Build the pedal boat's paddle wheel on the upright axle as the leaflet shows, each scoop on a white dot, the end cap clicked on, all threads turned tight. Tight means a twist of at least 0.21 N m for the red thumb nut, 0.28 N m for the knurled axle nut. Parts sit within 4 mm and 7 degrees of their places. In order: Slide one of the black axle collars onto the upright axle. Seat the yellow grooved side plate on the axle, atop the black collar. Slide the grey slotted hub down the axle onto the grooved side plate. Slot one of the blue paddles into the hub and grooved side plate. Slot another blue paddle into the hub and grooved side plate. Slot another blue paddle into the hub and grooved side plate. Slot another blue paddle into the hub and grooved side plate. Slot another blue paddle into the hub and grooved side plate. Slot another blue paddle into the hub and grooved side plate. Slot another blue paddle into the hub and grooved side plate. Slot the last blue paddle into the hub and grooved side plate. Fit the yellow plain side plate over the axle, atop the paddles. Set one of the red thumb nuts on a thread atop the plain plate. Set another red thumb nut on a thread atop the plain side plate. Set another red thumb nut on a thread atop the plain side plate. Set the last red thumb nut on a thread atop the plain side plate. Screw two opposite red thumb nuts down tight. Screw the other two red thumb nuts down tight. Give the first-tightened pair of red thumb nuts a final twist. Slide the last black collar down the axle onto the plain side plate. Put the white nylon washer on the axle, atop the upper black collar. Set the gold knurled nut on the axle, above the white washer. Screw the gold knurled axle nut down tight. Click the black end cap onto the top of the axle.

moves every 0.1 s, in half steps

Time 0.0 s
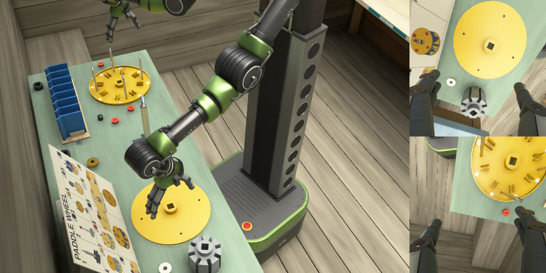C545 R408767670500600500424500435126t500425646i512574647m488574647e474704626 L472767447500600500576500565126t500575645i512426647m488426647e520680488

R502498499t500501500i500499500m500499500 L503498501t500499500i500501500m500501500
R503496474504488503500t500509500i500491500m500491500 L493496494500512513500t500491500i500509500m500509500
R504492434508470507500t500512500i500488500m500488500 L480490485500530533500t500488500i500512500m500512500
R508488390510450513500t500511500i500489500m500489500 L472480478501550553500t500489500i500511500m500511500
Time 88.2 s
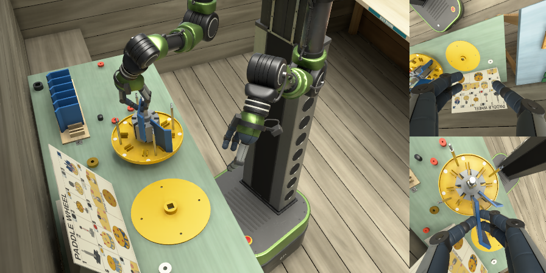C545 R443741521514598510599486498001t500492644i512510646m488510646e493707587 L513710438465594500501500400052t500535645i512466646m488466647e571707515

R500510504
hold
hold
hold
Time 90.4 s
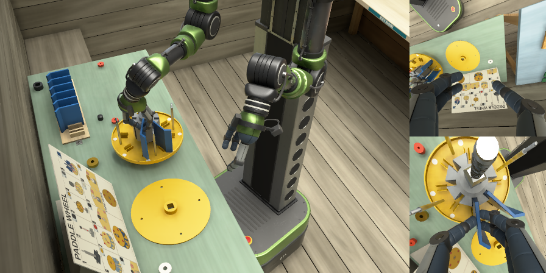C545 R443764521515598510599485498001t500492644i512510646m488510646e494707590 L513710438465594500501500400052t500535645i512466646m488466647e571707515

R501526506
R502518504
hold
hold
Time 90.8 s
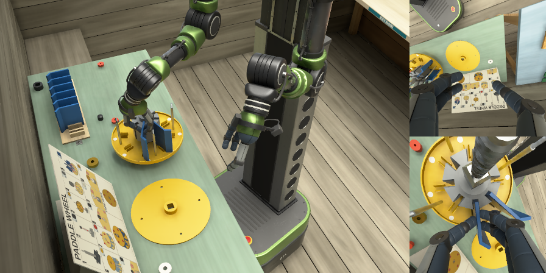C545 R443767521515598509599485498001t500492644i512510646m488510646e495707591 L513710438465594500501500400052t500535645i512466646m488466647e571707515

R501500502
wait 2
Rt500509496i500491496m500491496
R501498502t500499500i500499500m500499500
Rt500499500i500501500m500501500
R501496502t500498500i500503500m500503500
Rt500497500i500504500m500504500
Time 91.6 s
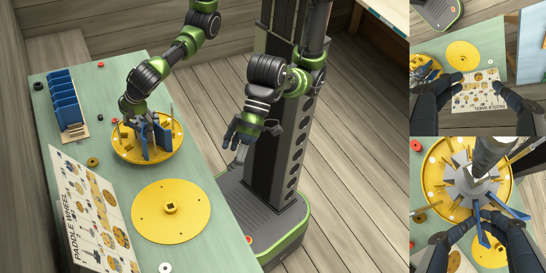C545 R443767521515598509599485498006t500489645i512512646m488512646e495707591 L513710438465594500501500400052t500535645i512466646m488466647e571707515

Rt500493500i500506500m500506500
Rt500493500
hold
hold
Rt500499500m500501500
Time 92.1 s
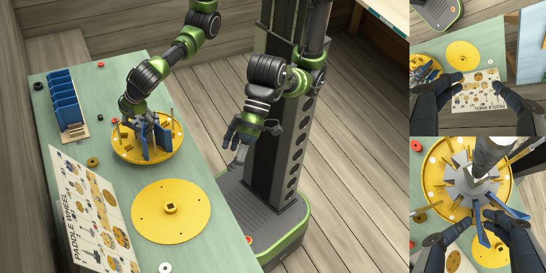C545 R443767521515598509599485498018t500482645i512517646m488517646e495707591 L513710438465594500501500400052t500535645i512466646m488466647e571707515

R501480502t500498500i500502500m500502500
R501444502t500499500
R492414506501506502500t500499500
R475400516501512502500t500500501
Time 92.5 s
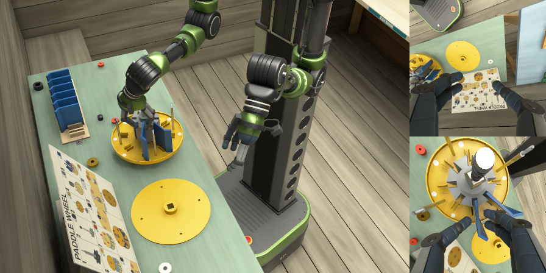C545 R442760521514599509599486498021t500480645i512519646m488519646e495707591 L513710438465594500501500400052t500535645i512466646m488466647e571707515

R451420532500524500500
R425456548500534500500
R406494558500544500500
R396516565502548499500
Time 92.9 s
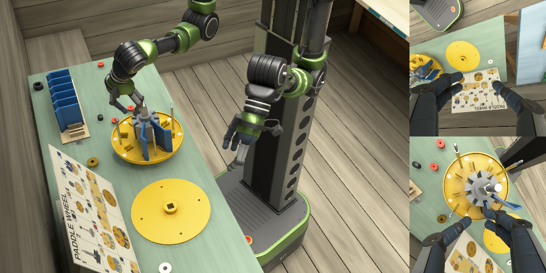C545 R432751527516599506597486481022t500480646i512519646m488519646e492707588 L513710438465594500501500400052t500535645i512466646m488466647e571707515

R394524565502550499500
R395524567501550502500
R395526567501550502500
R395526567501550502500
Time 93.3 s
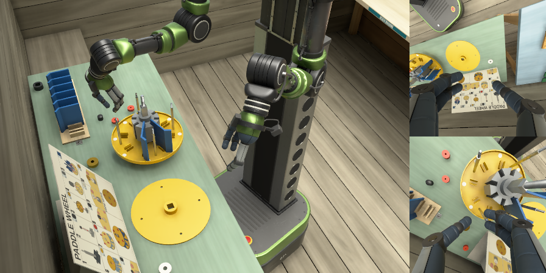C545 R414755538518598502588485454022t500480646i512519646m488519646e485706585 L513710438465594500501500400052t500535645i512466646m488466647e571707515

R392526566501550502500
R392526566501550502500
R392524566501548502500
R395524567503548501500
